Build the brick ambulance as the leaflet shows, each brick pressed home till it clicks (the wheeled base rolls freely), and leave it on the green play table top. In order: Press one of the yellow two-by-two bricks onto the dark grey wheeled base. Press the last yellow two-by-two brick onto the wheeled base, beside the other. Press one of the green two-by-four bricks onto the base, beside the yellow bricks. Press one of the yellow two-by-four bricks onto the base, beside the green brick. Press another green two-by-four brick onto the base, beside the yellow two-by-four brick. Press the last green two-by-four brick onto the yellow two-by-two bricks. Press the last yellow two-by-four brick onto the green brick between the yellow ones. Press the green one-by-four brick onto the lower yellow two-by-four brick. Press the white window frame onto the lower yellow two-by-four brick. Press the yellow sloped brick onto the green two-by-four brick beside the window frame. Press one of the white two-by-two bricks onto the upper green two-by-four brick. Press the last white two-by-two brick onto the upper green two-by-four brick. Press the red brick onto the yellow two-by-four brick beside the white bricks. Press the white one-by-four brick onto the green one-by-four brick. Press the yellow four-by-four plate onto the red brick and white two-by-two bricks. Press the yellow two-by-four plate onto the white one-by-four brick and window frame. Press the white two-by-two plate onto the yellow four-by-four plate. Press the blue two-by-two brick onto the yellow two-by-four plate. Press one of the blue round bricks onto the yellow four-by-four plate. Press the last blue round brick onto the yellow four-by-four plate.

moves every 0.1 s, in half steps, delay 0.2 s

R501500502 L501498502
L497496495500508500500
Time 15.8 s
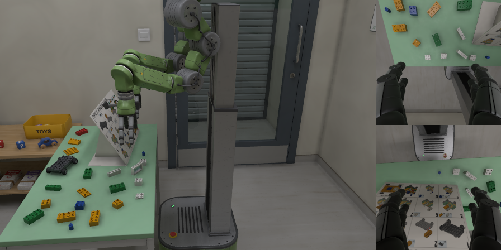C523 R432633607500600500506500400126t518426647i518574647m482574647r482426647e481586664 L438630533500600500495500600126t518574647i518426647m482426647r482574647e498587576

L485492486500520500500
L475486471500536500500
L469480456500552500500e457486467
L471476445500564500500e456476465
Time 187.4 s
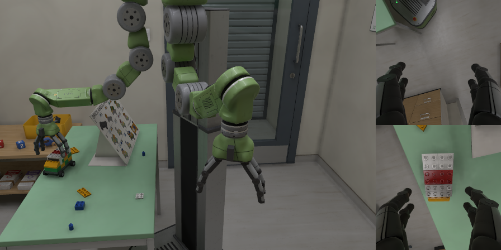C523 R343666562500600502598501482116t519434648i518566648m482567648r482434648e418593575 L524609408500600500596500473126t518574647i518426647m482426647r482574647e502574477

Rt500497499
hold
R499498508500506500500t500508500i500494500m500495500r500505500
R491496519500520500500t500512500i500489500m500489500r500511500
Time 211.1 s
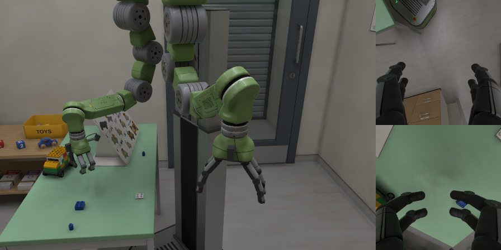C523 R392668525499600502564502423042t518469631i518528630m482528630r482472630e443599581 L524609408500600500596500473126t518574647i518426647m482426647r482574647e502574477

R619530477496540498500
R619532481496540498500
R616534486498538497500
R606532491498534497500
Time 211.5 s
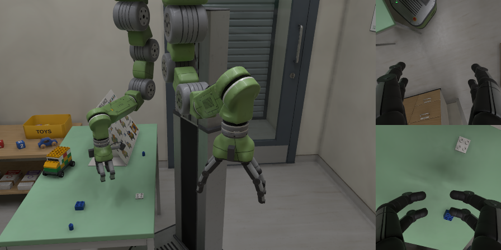C523 R416673519499600501539501408041t518471631i518529631m482529631r482471631e445599589 L524609408500600500596500473126t518574647i518426647m482426647r482574647e502574477

R584528497498528497500
R559520500497520500500
R531512502499512498500
R511504502
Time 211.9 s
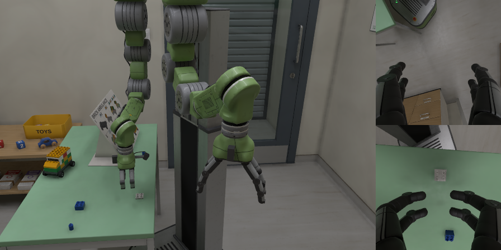C523 R438679516499600501515501401041t518471631i518529631m482529631r482471631e441601591 L524609408500600500596500473126t518574647i518426647m482426647r482574647e502574477

hold
hold
R500538500499498498500
R503572500
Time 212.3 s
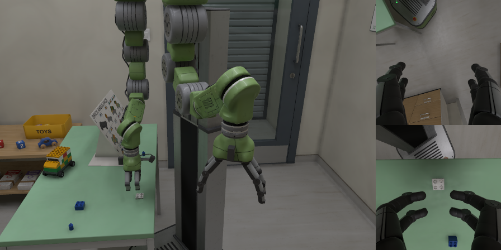C523 R442680516500600500510500400041t518471631i518529631m482529631r482471631e441601591 L524609408500600500596500473126t518574647i518426647m482426647r482574647e502574477

R503566500497498500500
R501542502
R500524503
R500516503t500504500i500497500m500497500r500503500
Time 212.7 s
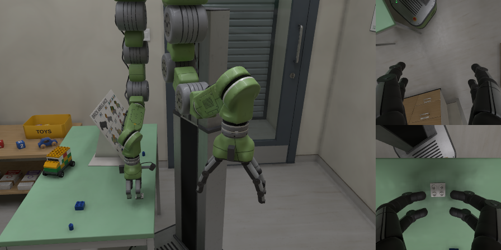C523 R443691516500600500511500401042t518471631i518529631m482529631r482471631e441602589 L524609408500600500596500473126t518574647i518426647m482426647r482574647e502574477

R498510501500500500500t500510500i500491500m500491500r500508500
R500506500t500513500i500488500m500488500r500512500
R501504502i500488500m500488500r500512500
Rt500495500i500500499m500494500r500507500
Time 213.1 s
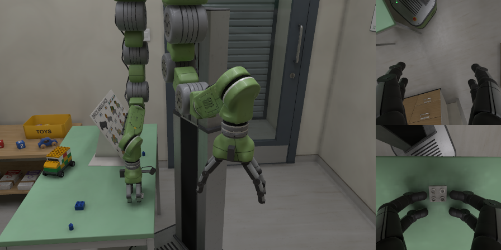C523 R443695516500600499511499401035t518475631i518526631m482526631r482474631e441603588 L524609408500600500596500473126t518574647i518426647m482426647r482574647e502574477

Rm500495500r500505500
Rt500498498i500495498m500498499r500501499
R500502503t500503498i500492497m500496497r500504497
Rt500506498i500489497m500493496r500506497
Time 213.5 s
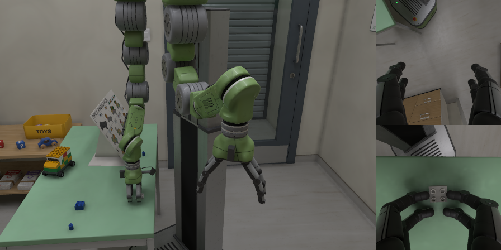C523 R443696516500600500511500401030t518476631i518522631m482515631r482484631e441603587 L524609408500600500596500473126t518574647i518426647m482426647r482574647e502574477

hold
Rt500506499r500504499
Rm500498500
Ri500491497
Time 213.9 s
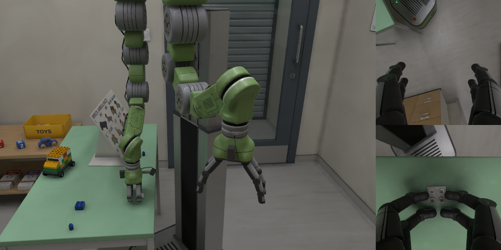C523 R443696516500600500511499401026t518477630i518519630m482509628r482490628e441603587 L524609408500600500596500473126t518574647i518426647m482426647r482574647e502574477

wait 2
R500498503
R500492503
R497478502
R491462501
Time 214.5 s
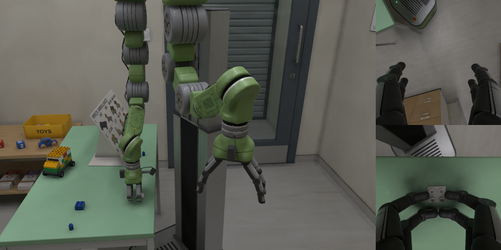C523 R443695516500600500511500401025t518477631i518519631m482507628r482491627e441603588 L524609408500600500596500473126t518574647i518426647m482426647r482574647e502574477

R466450504
R435448509500502500500
R409450513500518500500
R393454515500536500500
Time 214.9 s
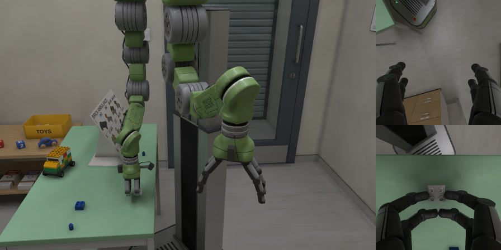C523 R440688516500600499511499401025t518477631i518518631m482507628r482491627e441602590 L524609408500600500596500473126t518574647i518426647m482426647r482574647e502574477

R384458516501550502500
R383462519502558503500
R383466522502562503500
R381470526501562502500
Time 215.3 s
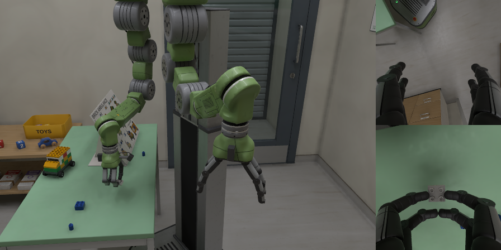C523 R419678519501600499489499401024t518477631i518518631m482507628r482491627e446601590 L524609408500600500596500473126t518574647i518426647m482426647r482574647e502574477

R380476531501562502500
R382478537501562502500e471494456 Le500502500
R383482546502562503500
R387486556502560503500
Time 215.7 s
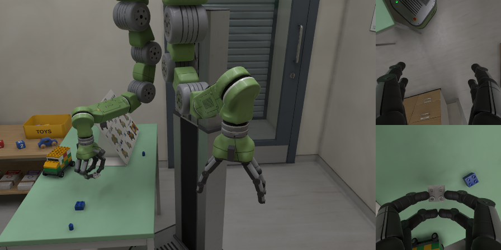C523 R394672525501600499448499415025t518477632i518518631m482507628r482491627e445601583 L524609408500600500596500473126t518574647i518426647m482426647r482574647e502574477

R397490569501562502500
R405488580501562502500
R417486591503562500500
R427482601503562500500
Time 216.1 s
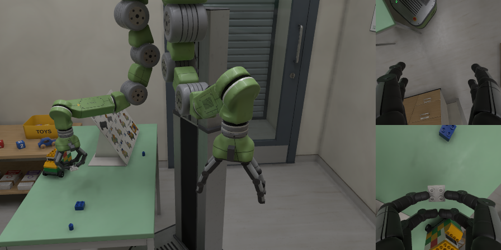C523 R371669536500600499416500446025t518477632i518518631m482507628r482491627e437600576 L524609408500600500596500473126t518574647i518426647m482426647r482574647e502574476

R438486610501562502500
R446490614502560503500
R454500611503554500500
R461510604503544500500
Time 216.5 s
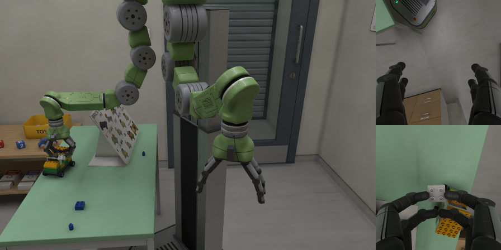C523 R356666556500600499401500487025t518477632i518518631m482507628r482491627e430600576 L524609408500600500596500473126t518574647i518426647m482426647r482574647e502574476

R470514582503526500500
R481514560
R490508531
R496502512501500502500
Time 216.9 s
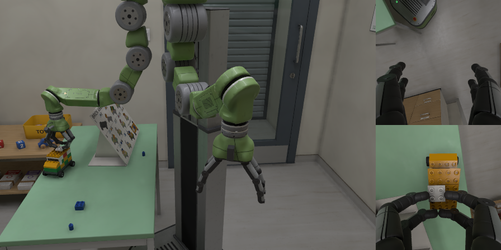C523 R347668577500600499402500518025t518477632i518518631m482507628r482491627e424599578 L524609408500600500596500473126t518574647i518426647m482426647r482574647e502574476

R501500502
hold
hold
R501500502
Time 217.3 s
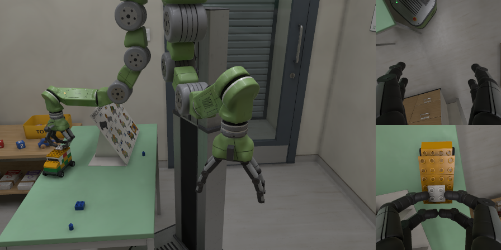C523 R346669581500600500402500518025t518477632i518518631m482507628r482491627e423599579 L524609408500600500596500473126t518574647i518426647m482426647r482574647e502574476

hold
R497502500498502497500
R499502498
R503502500
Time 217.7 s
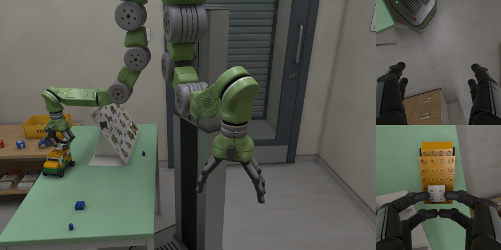C523 R346669581500600500402500518025t518477632i518518631m482507628r482491627e423599579 L524609408500600500596500473126t518574647i518426647m482426647r482574647e502574476

R506504501
R504504502
R501504502
hold
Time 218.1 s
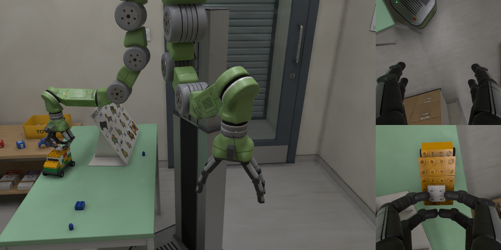C523 R346670580501600499402501519025t518477631i518518631m482507628r482491627e422599579 L524609408500600500596500473126t518574647i518426647m482426647r482574647e502574476

R498504501
R497504502
R495504503
R495504503
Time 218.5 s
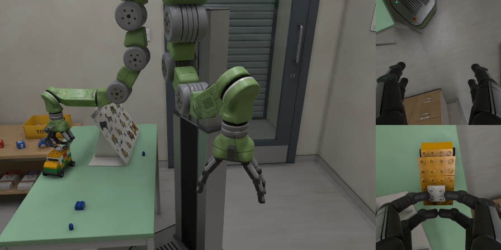C523 R346670580501600499402501519025t518477631i518518631m482507628r482491627e422599579 L524609408500600500596500473126t518574647i518426647m482426647r482574647e502574476

R497504502500500500500t501506496i499493497
R500504503
hold
hold
